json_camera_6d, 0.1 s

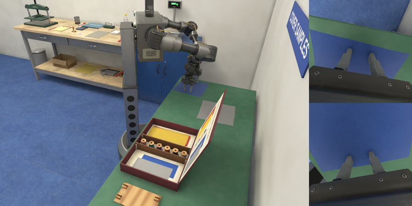R 281 -108 1847, 0 83 56, 90 24 -36, 44. L 365 -203 1989, 0 83 56, 90 24 -36, 44. Base. Camera 1752, 0 -83 -56
{"right": {"position": [0.281, -0.108, 1.847], "rotation": [0.434, -0.501, 0.749, 0.901, 0.242, -0.360], "gripper": 0.044}, "left": {"position": [0.365, -0.203, 1.989], "rotation": [0.434, -0.504, 0.747, 0.901, 0.242, -0.360], "gripper": 0.044}, "base": [0.000, 0.000, 0.000]}

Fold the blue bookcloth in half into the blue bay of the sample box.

{"right": {"position": [0.281, -0.106, 1.849], "rotation": [0.434, -0.501, 0.749, 0.901, 0.242, -0.360], "gripper": 0.044}, "left": {"position": [0.365, -0.200, 1.991], "rotation": [0.434, -0.504, 0.747, 0.901, 0.242, -0.360], "gripper": 0.044}, "base": [0.000, 0.000, 0.000]}
